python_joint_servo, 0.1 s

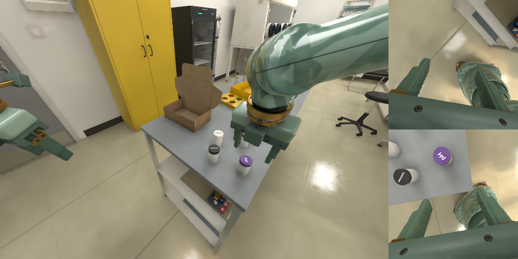R joints 151 24 -120 118 143 -86 137, 422 -114 1057, 16 -12 -98, -56 -83 1, 70. L joints 135 89 -91 134 153 -130 90, 349 362 1075, 21 -2 -98, -9 -100 0, 70. Torso joints 259. Base. Head 6 39. Camera 184 10 1304, 77 8 -63, 11 -99 0
right.servo_j([2.630, 0.422, -2.093, 2.066, 2.491, -1.500, 2.392])
right.gripper.move(0.070)
left.servo_j([2.358, 1.545, -1.586, 2.347, 2.673, -2.267, 1.568])
left.gripper.move(0.070)
torso.move(0.259)
base.move(0.000, 0.000, 0.000)
head.move(0.105, 0.680)

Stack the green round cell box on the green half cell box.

right.servo_j([2.630, 0.423, -2.093, 2.067, 2.490, -1.500, 2.392])
left.servo_j([2.358, 1.544, -1.587, 2.347, 2.674, -2.268, 1.570])
base.move(0.002, -0.061, 0.079)
head.move(0.103, 0.680)
